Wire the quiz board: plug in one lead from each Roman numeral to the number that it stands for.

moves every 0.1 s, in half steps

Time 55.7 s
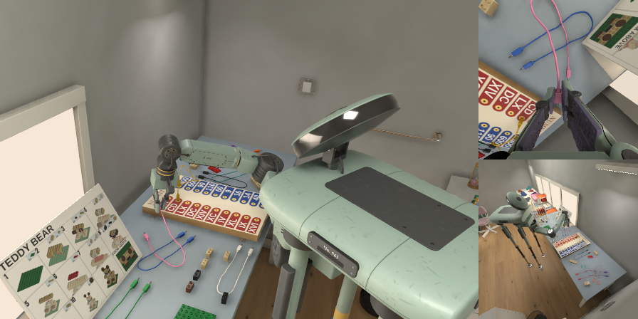C528 R444704539484599505409487461011e538671554

R518408498469524508500e526464496
R520410496469522508500e528462495
R520410496469522508500e524472497
R519412494469524508500
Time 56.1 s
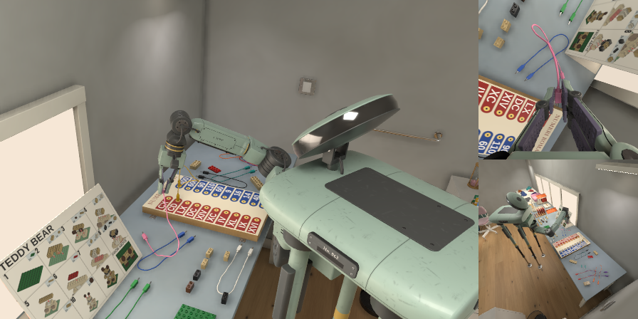C528 R448685538477596486405474481011e544664554

R522412495469524508500
R524412495469522508500
R522416495469522508500
R520424496469522508500
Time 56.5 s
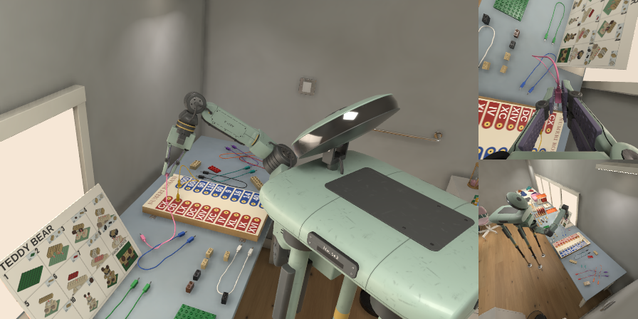C528 R453668537469591471405468501011e548661553

R517430495469524508500
R515440495471522507500
R514446498471522507500
R514450498469522508500
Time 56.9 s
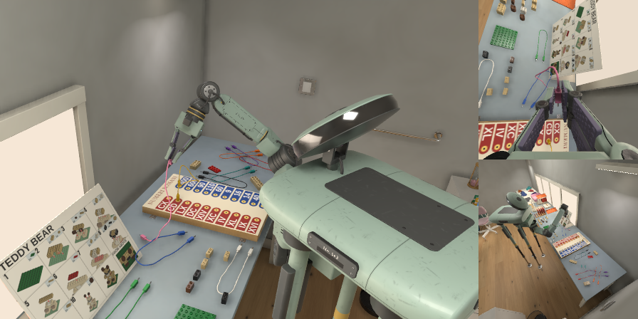C528 R457653536457579457410466527011e553661553

R514454498469524508500
R514456498469524508500
R511458496469522508500
R511460496469522508500
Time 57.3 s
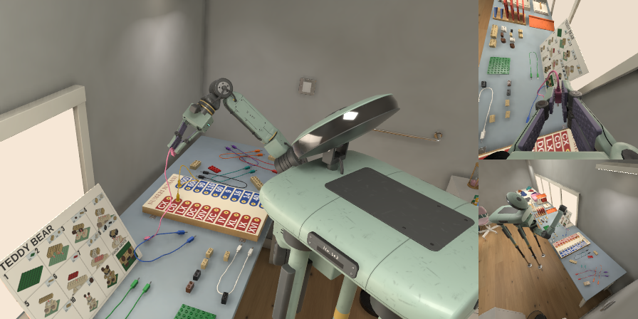C528 R459644535445566449419470549011e559664554

R513462496469522508500
R513460496469522508500
R513460496469522508500
R511460496469524508500
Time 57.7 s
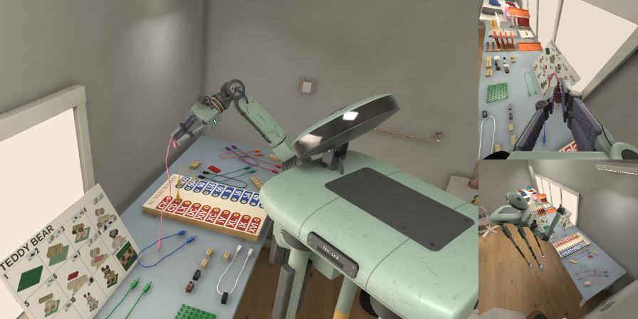C528 R462636534433551446430479568011e566667554

R511458495471524509500
R513452494469524510500
R515448493469522508500e541502491
R518438492471520507500e540488487
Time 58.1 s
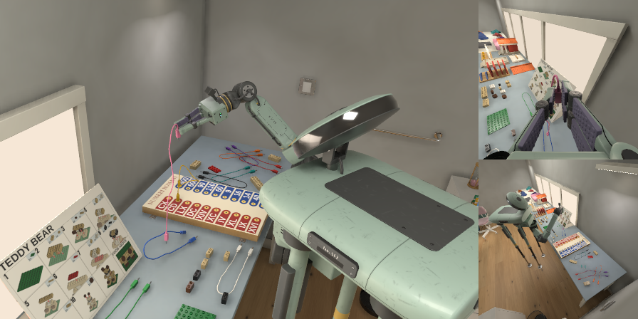C528 R465625533421535450444492582011e574669553

R520428492475520508500
R518430490483514505500
R514436491489508504500
R511452495
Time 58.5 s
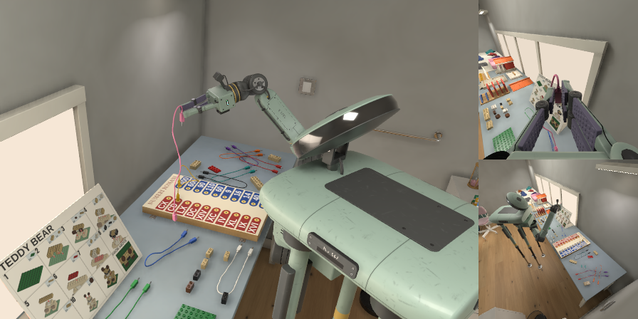C528 R468611531416527453452500588011e579663550

R508466498
R504482499
R502492499
hold
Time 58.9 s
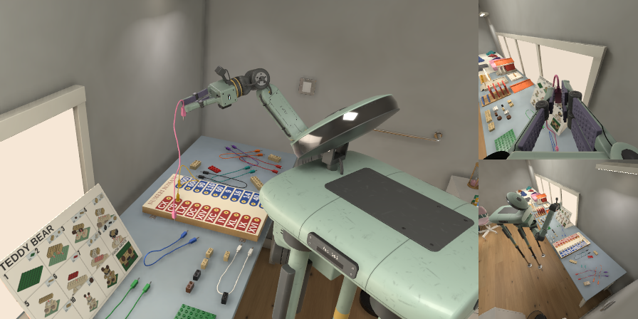C528 R469607531416526453452500588011e579660549

hold
hold
hold
hold
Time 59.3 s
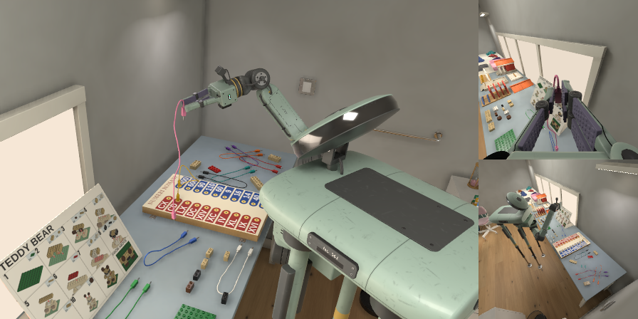C528 R469607531416526453452500587011e579660549

hold
hold
hold
hold
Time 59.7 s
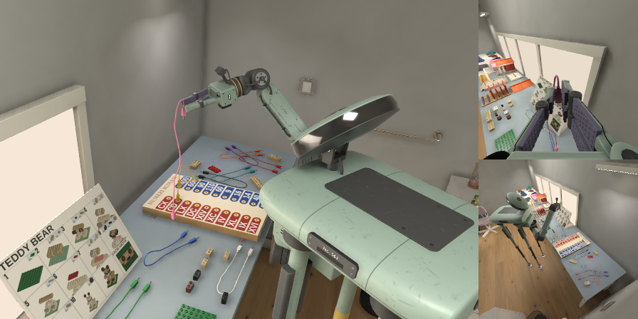C528 R469608531416526453452500587011e579660549

hold
hold
R489506499
R478516496
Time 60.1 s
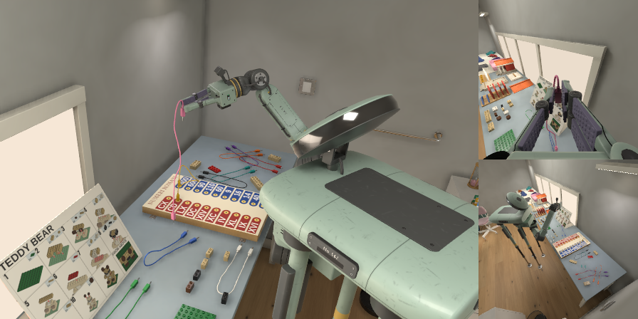C528 R468608531416526453452500587011e578661549

R460530494499502498500
R450542493503506495500
R441554491505516490500
R441562491509524482500
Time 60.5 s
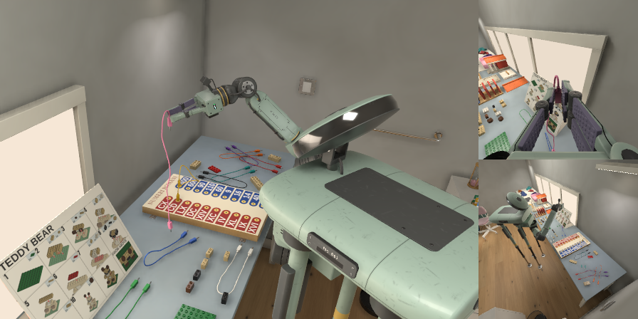C528 R457618529414532460458500591011e576660550

R451562492510528478500
R465556494509530476500
R475552500507532475500e510442472
R477554501505532475500e493460483
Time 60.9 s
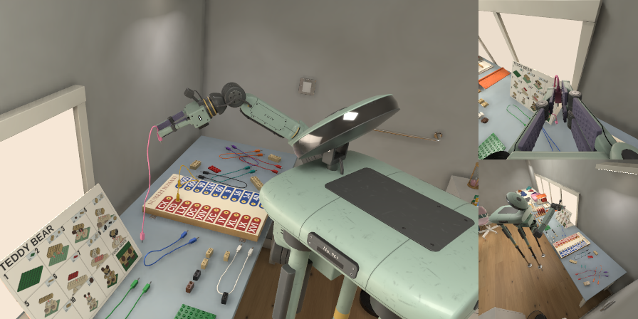C528 R450630528415549481478501598011e579648544

R477560501504532478500e485476492
R478566505504532480500e480486498
R480576517502534485500e478504509
R482582531501536489500e477526520
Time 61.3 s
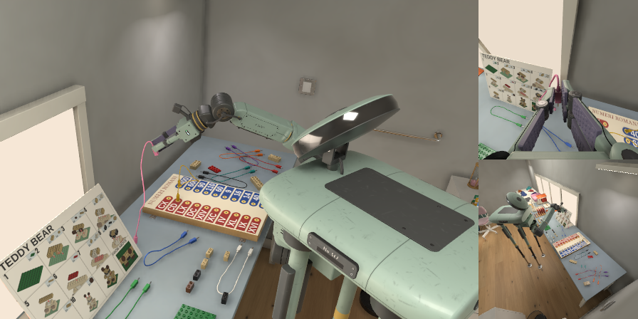C528 R445645531420560502503500600011e575646544

R487582546500536494500e476540524
R490578555499538496500e492526513
R495562558500540500500e501506502
R498550555500540500500e494508506
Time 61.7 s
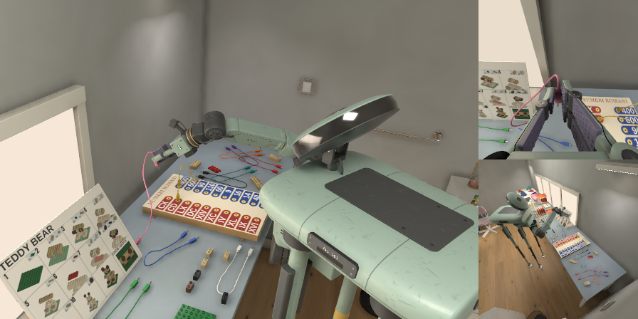C528 R443660542425561524530500595011e573651547

R500542552500538500500e489502504
R500540552500538500500e481504506
R502534552502538499500e473510508
R501534556500540500500e473502506
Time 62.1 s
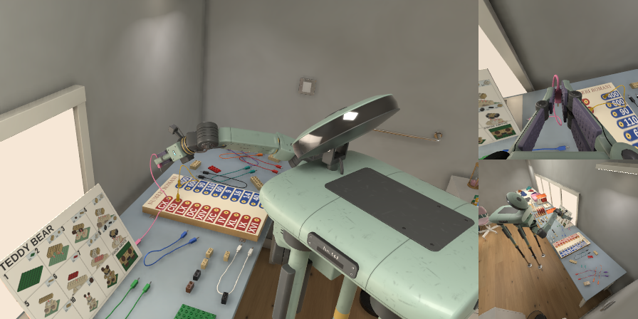C528 R443668553434561543555500583011e569653549

R501540563500540500500e473494502
R501544569500540500500e467510508
R500550575502538499500e461532516
R501556584503538501500e467532515
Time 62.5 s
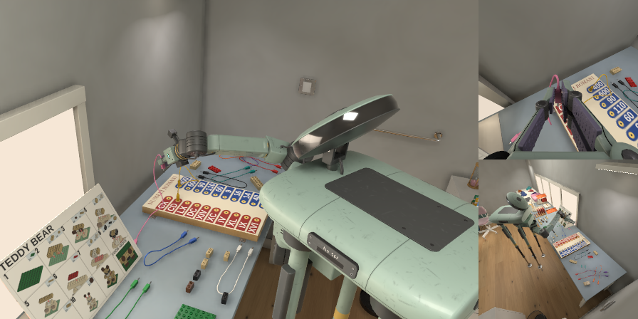C528 R443678569449561560577500564011e562656551

R501556577508536504500
R501552565513536507500
R501548550516534510500
R499548542518532509500
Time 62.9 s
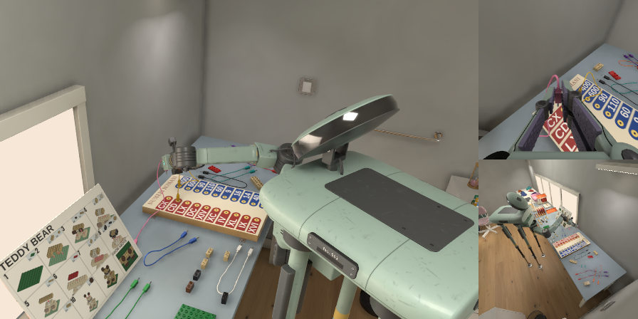C528 R444689582463553577590500543011e556660553

R498548534519532509500
R498550528521532508500e441506499
R498554521523532505500e434508497
R498560520522530504500e430518497
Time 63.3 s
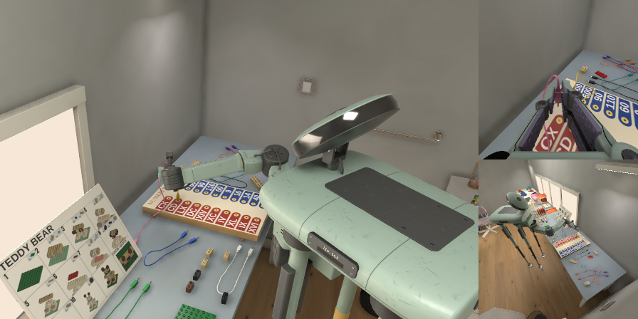C528 R443700588481538590598500521011e544662553

R495574512520528502500e422516491
R495582506520524502500e420510485
R497576499513516502500e431498482
R500566500506510500500e448492483
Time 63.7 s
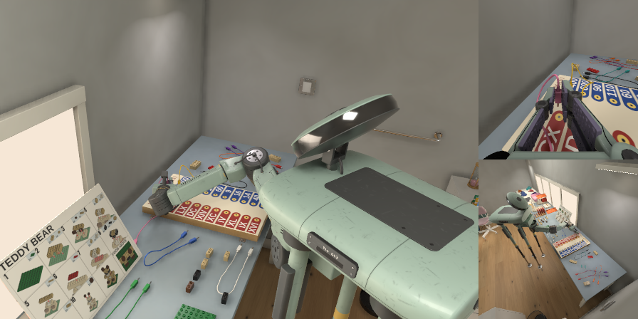C528 R442716589494526596600500506011e528665551

R502548499e469496489
R500534500
R500520500
R500512500
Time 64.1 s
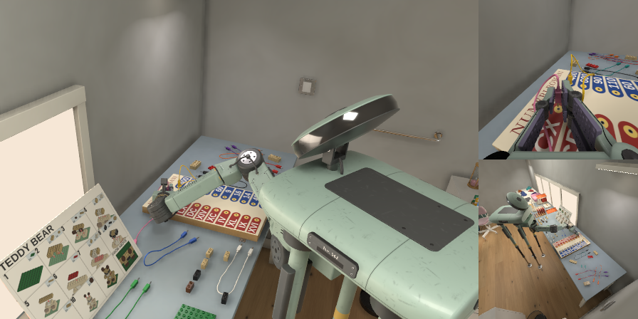C528 R443722589496526596600500504011e524666549

hold
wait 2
R500500500
R500504500
R500508500
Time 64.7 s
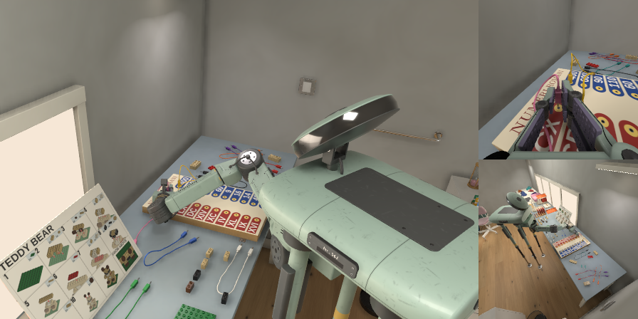C528 R443723589496526596600500505011e524666549

R500510500
R500512500498500501500
R500512500
R500514500
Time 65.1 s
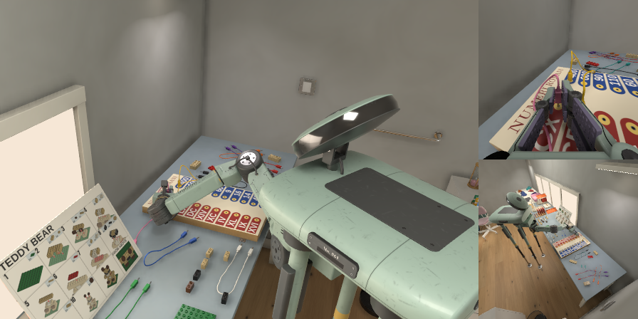C528 R443725589496526596600500504011e523667550

R498518501
R498516501
R498516501496500501500
R498516501
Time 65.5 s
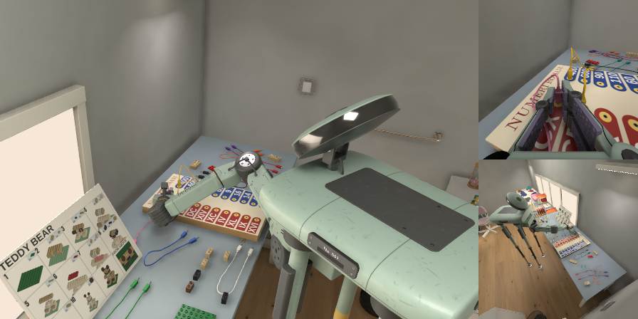C528 R443727589496526596600500504011e523669550

R498520501494498500500
R498524501
R496526501494498500500
R496526501494498500500
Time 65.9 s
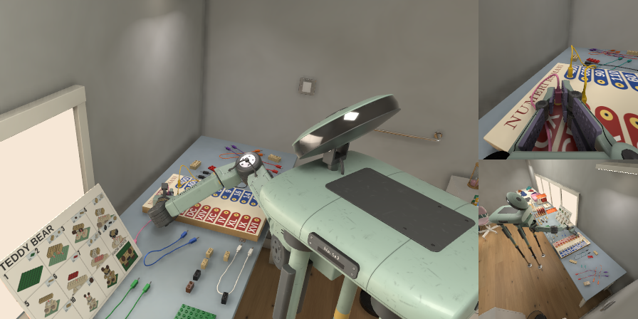C528 R443728589496527596600500504011e523670550

R496530501492498500500
R497536503
R497540503489498499500
R497546503
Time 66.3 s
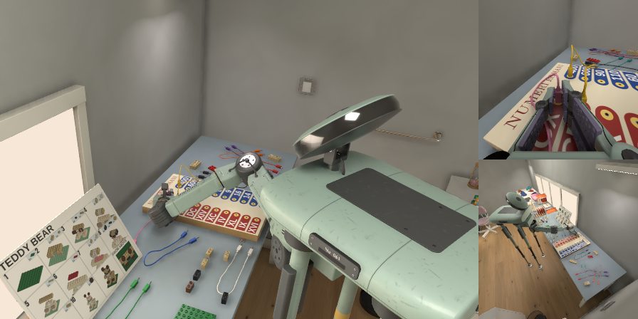C528 R443728589496528596600500504011e523670550

R497506503500500500500
R498506501497500499500
hold
hold
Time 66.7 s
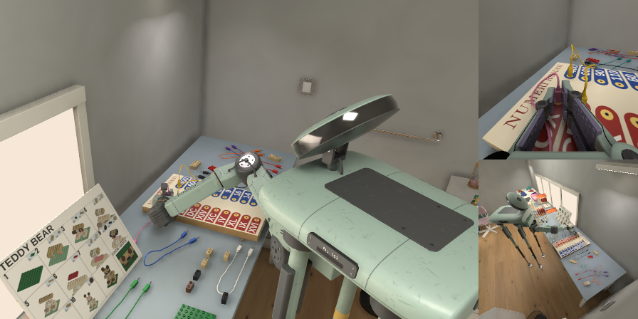C528 R443729590497528596600500504011e523670550

hold
hold
R497506499498498501500
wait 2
R500502500500500500500
hold
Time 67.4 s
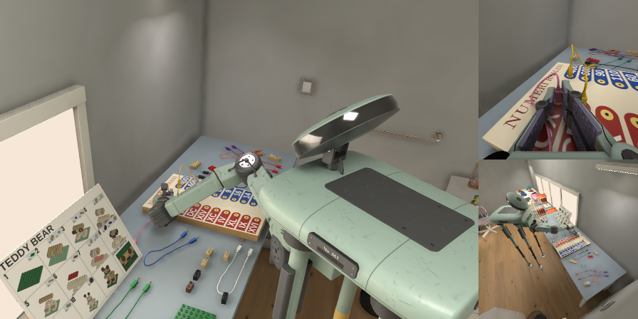C528 R443729590496528596600500504011e523670550

hold
hold
R500500500
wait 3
R500500500500500500515
hold
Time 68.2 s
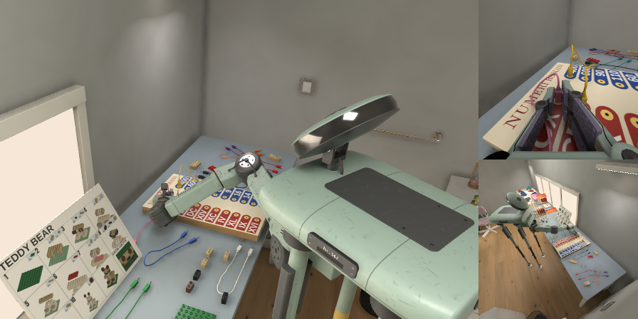C528 R443729590496528596600500504014e523670550

hold
hold
hold
hold
R499498498
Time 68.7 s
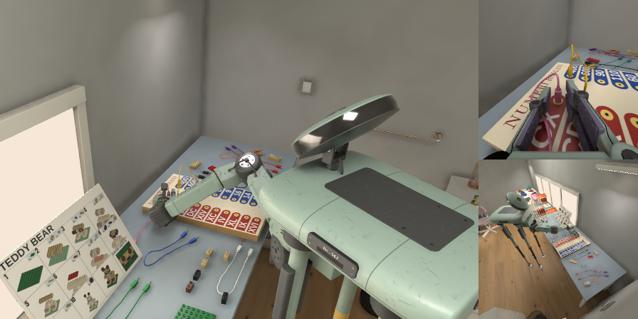C528 R443729590496528596600500504026e523670550

R500488485496498501500
R499472469492498500500
R499448450485500500500
R498428440475502500500
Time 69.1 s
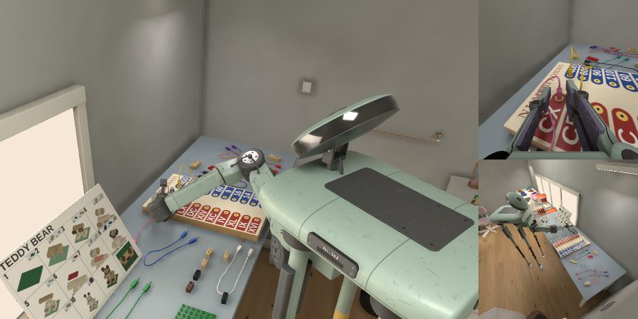C528 R443721582495535593600500505026e525666550

R496416447466502500500
R491412457462502499500
R485424459462502499500
R480438456460502500500
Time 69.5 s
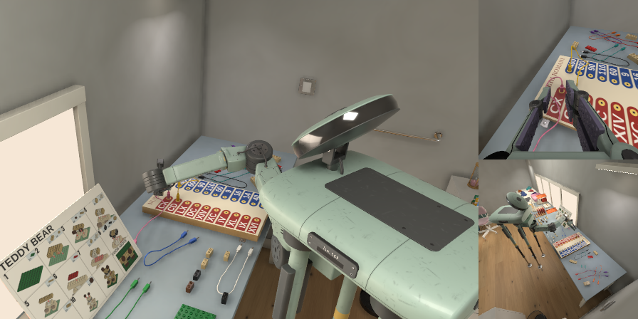C528 R440704572496559581600501503026e529657548

R476458451460502498500
R476474449461502497500
R475488447462500499500
R475494447463500501500
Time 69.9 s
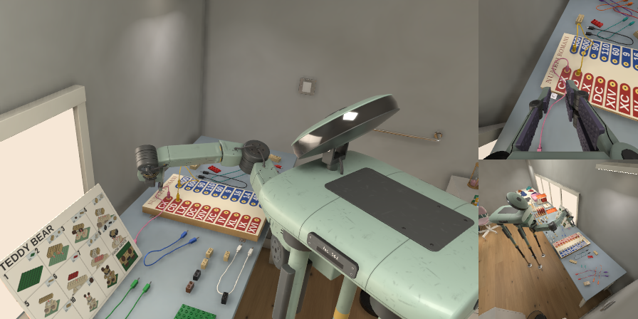C528 R435699561497580560600502502026e524656547

R478496448462502499500
R475496447462502499500
R474496445460502500500
R475500447460500500500e476500489
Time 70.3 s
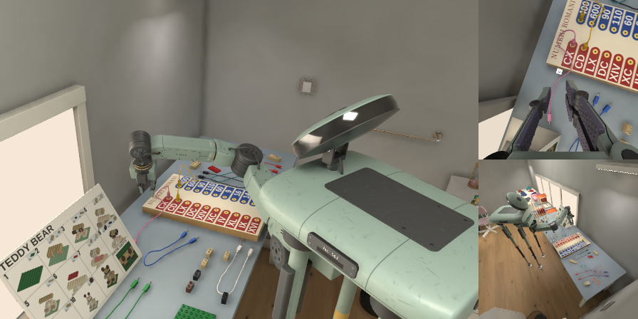C528 R430698549498593535600502500026e518659545

R476510449460500500500e477496488
R476520449460502500500
R479542452462502499500
R480562456462500499500
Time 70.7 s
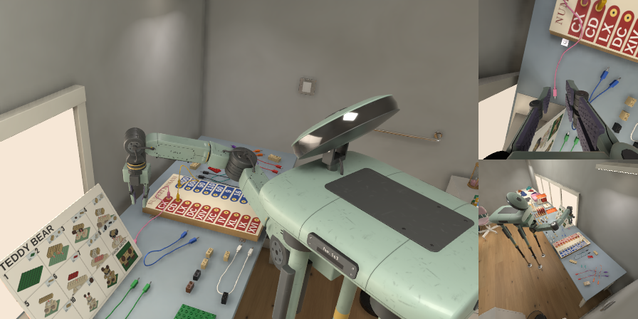C528 R425704539499600507600501499026e513663544

R483576466462500499500
R486582475460502500500
R491580486463502501500
R496572493468502499500
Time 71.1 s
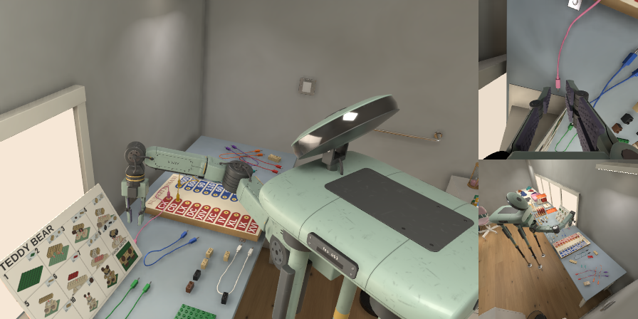C528 R422719534499599483600501498026e512677546

R497554497479500500500
R499534498490500501500
R500518500
R501510502
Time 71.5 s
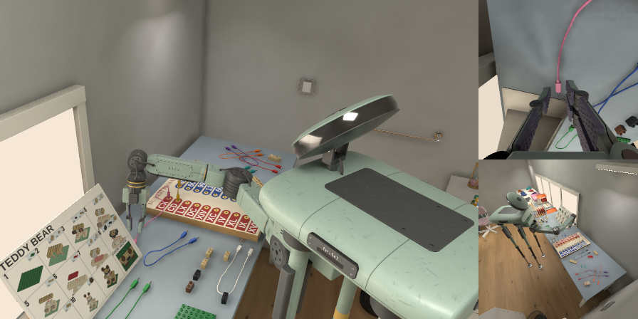C528 R422728534499596473600501498026e512683547

hold
hold
R499502498
R500520492502498499500
R497540484501494497500
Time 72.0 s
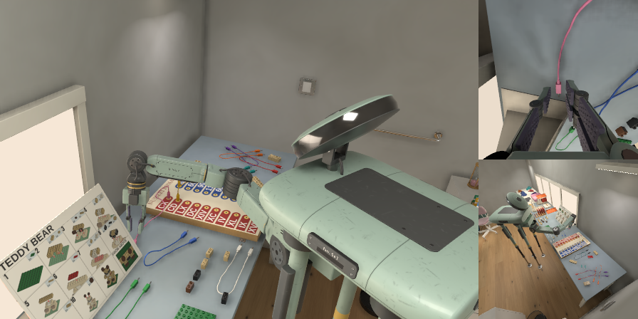C528 R422729533499596474600501498026e512684547

R498546486
R499538496
R501522502
R501510502
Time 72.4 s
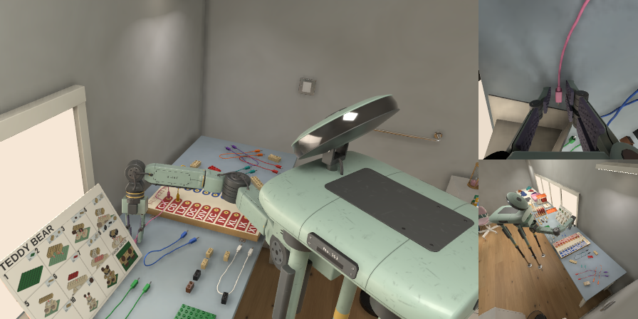C528 R422737532501596474600500501026e511688546

R500504500
R500502500
R500500500502500499474
R500500500
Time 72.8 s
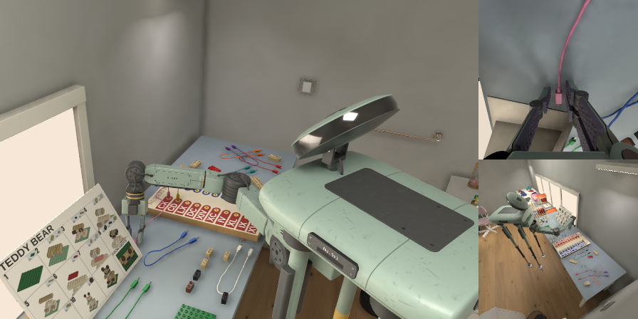C528 R422738532501597474600500501026e511688546

hold
hold
hold
hold
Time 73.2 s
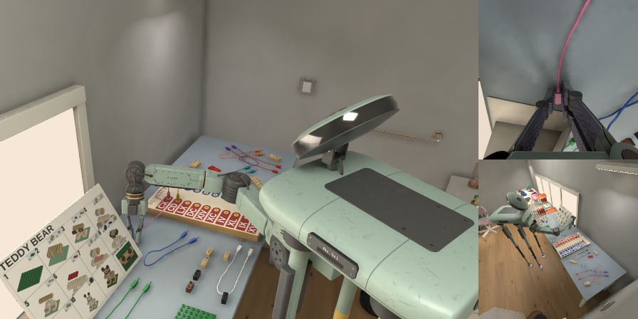C528 R422738532501597475600499501012e511688546

hold
hold
R500498500
R500486500
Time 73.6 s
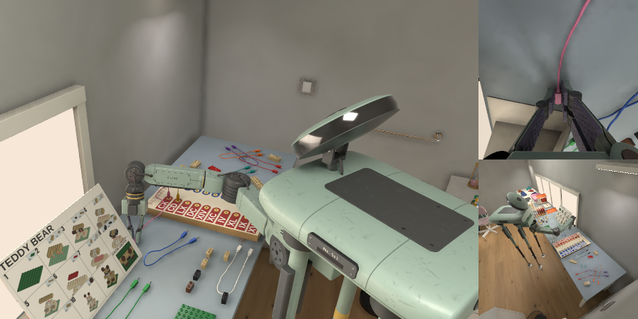C528 R422738532501597474600499501011e511688546

R500470500501498504500
R503450503505492511500
R509432508509484516500
R517418516513478521500e539468517
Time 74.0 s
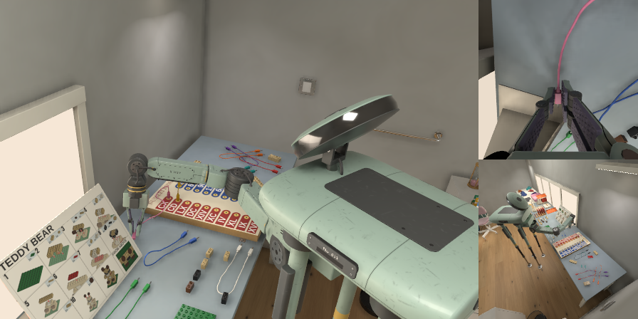C528 R423728532496597478600506507011e514683548

R522412523516476524500e546468519
R532410534516474524500
R536412543516474524500
R543420550517474526500
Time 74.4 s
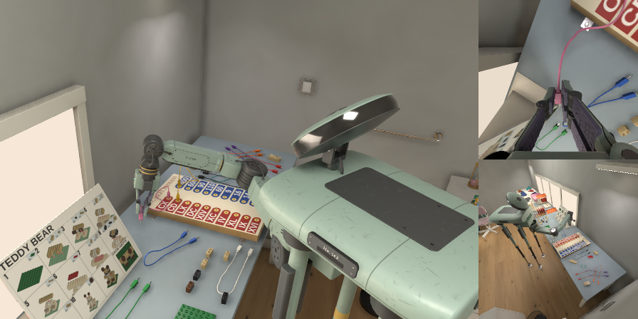C528 R429709539481597488594522526011e527676552

R544432553517474526500
R546452555516474524500
R546470555516474524500
R544486555517474526500
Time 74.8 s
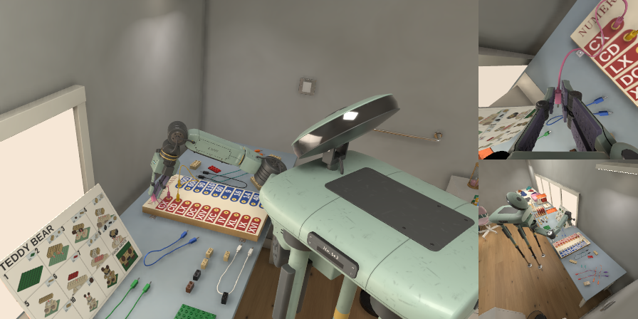C528 R438698550464593494582534547011e544676556

R545496557517474526500
R545502557516476524500
R547504557516476524500
R547502557516476524500e567564494
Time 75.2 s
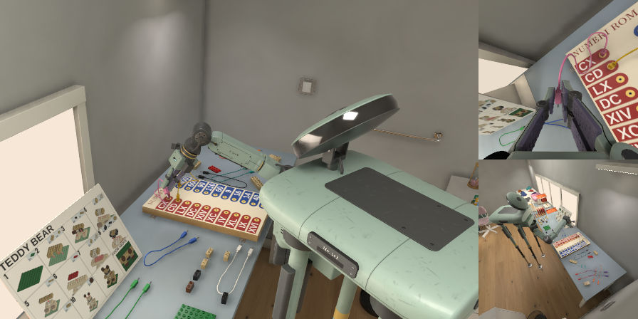C528 R448698562448585497564541565011e561685556

R545502557517474526500e560566490
R544504555518474526500
R545504557518474524500
R545502557516476524500
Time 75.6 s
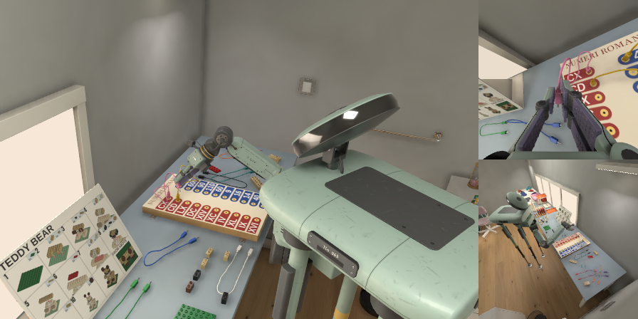C528 R458698574434575496542541581011e573699554

R545504557516476524500
R546504559517474526500
R544502560517474526500
R544502560518474526500
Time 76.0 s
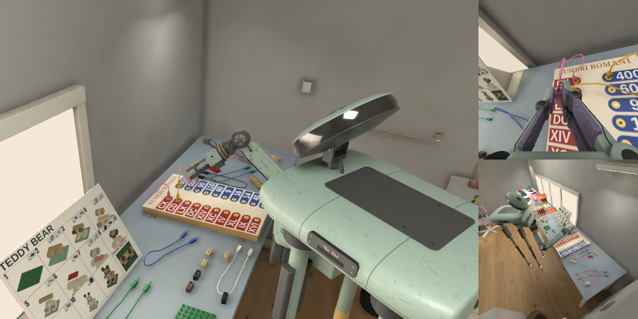C528 R468699587422562491519537591011e579709550

R543504556518474526500
R545504557518474526500
R543506558517476526500
R540516555517474526500
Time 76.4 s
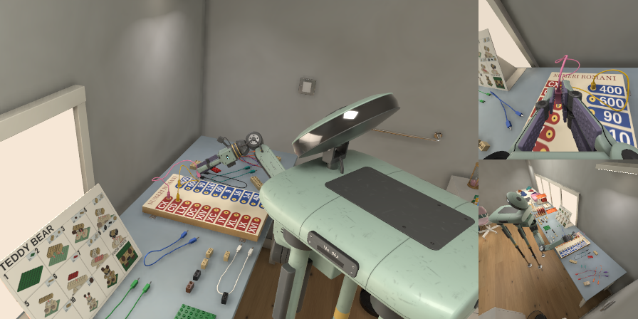C528 R477700599414548482495526596011e579715548

R535528552518474526500
R528546542518476524500
R523560533518476524500
R513570523516476524500
